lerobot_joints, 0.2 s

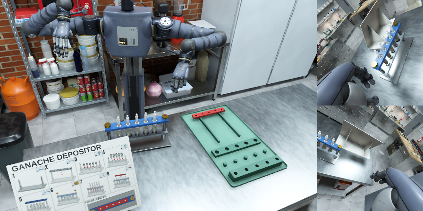R joints 87 72 -43 137 -92 104 -120, 376 -268 403, 0 0 -100, 100 0 0, 96, tips 15 -12 123, 21 106 124, 4 106 125, -13 107 122, -28 104 102. L joints 59 78 -54 126 69 -63 29, 475 286 249, 5 0 -100, -94 35 -5, 24, tips 15 -27 124, 23 -66 125, 6 -66 125, -10 -40 66, -21 -39 60. Torso joints 828. Base. Camera 1502 185 914, -80 1 -60, -1 100 2
{"right_j1.pos": 87.1, "right_j2.pos": 72.2, "right_j3.pos": -43.3, "right_j4.pos": 137.1, "right_j5.pos": -91.8, "right_j6.pos": 103.7, "right_j7.pos": -120.1, "right_grip.pos": 100, "right_thumb_x.pos": 14.9, "right_thumb_y.pos": -12.1, "right_thumb_z.pos": 123.1, "right_index_x.pos": 21.1, "right_index_y.pos": 105.7, "right_index_z.pos": 124.2, "right_middle_x.pos": 3.9, "right_middle_y.pos": 106.3, "right_middle_z.pos": 125.3, "right_ring_x.pos": -12.5, "right_ring_y.pos": 106.7, "right_ring_z.pos": 121.6, "right_little_x.pos": -28.2, "right_little_y.pos": 104.4, "right_little_z.pos": 102.2, "left_j1.pos": 59.1, "left_j2.pos": 77.8, "left_j3.pos": -54.1, "left_j4.pos": 126.4, "left_j5.pos": 68.9, "left_j6.pos": -63.2, "left_j7.pos": 29.0, "left_grip.pos": 25, "left_thumb_x.pos": 14.9, "left_thumb_y.pos": -27.1, "left_thumb_z.pos": 124.2, "left_index_x.pos": 23.4, "left_index_y.pos": -66.4, "left_index_z.pos": 125.2, "left_middle_x.pos": 5.8, "left_middle_y.pos": -66.5, "left_middle_z.pos": 125.2, "left_ring_x.pos": -9.8, "left_ring_y.pos": -40.3, "left_ring_z.pos": 65.8, "left_little_x.pos": -21.4, "left_little_y.pos": -38.7, "left_little_z.pos": 59.8, "t1.pos": 828.2, "forward.pos": 0.0, "left.pos": 0.0, "turn_left.pos": 0.0}

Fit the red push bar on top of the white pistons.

{"right_j1.pos": 87.0, "right_j2.pos": 72.7, "right_j3.pos": -43.3, "right_j4.pos": 137.1, "right_j5.pos": -91.7, "right_j6.pos": 103.4, "right_j7.pos": -120.5, "right_grip.pos": 100, "right_thumb_x.pos": 14.9, "right_thumb_y.pos": -12.0, "right_thumb_z.pos": 123.1, "right_index_x.pos": 21.1, "right_index_y.pos": 105.6, "right_index_z.pos": 124.3, "right_middle_x.pos": 3.9, "right_middle_y.pos": 106.3, "right_middle_z.pos": 125.3, "right_ring_x.pos": -12.6, "right_ring_y.pos": 106.7, "right_ring_z.pos": 121.6, "right_little_x.pos": -28.2, "right_little_y.pos": 104.3, "right_little_z.pos": 102.2, "left_j1.pos": 59.2, "left_j2.pos": 77.5, "left_j3.pos": -54.1, "left_j4.pos": 126.6, "left_j5.pos": 68.7, "left_j6.pos": -63.5, "left_j7.pos": 29.3, "left_grip.pos": 25, "left_thumb_x.pos": 15.0, "left_thumb_y.pos": -26.7, "left_thumb_z.pos": 124.2, "left_index_x.pos": 23.3, "left_index_y.pos": -66.3, "left_index_z.pos": 125.2, "left_middle_x.pos": 5.8, "left_middle_y.pos": -66.4, "left_middle_z.pos": 125.2, "left_ring_x.pos": -9.9, "left_ring_y.pos": -40.3, "left_ring_z.pos": 65.9, "left_little_x.pos": -21.2, "left_little_y.pos": -38.8, "left_little_z.pos": 59.8, "t1.pos": 828.1, "forward.pos": -0.2, "left.pos": 0.0, "turn_left.pos": 4.4}
